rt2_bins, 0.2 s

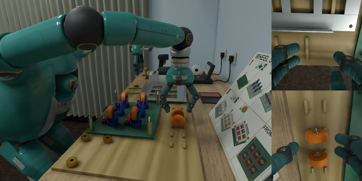R 628 -75 839, 0 0 -100, -100 0 0, 57, tips 0 -37 145, 12 36 146, -12 37 146. L 413 271 907, 1 -1 -100, -2 -100 1, 53, tips 0 36 146, 12 -35 147, -12 -35 147. Base. Camera 614 -671 1083, -22 93 -29, 98 22 -4

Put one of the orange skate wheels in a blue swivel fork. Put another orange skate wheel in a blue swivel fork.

0 128 128 127 128 129 129 140 128 128 128 128 128 128 128 128 128 128 128 128 128 128 128 146 128 128 128 128 128 128 128 128 128 128 128 128
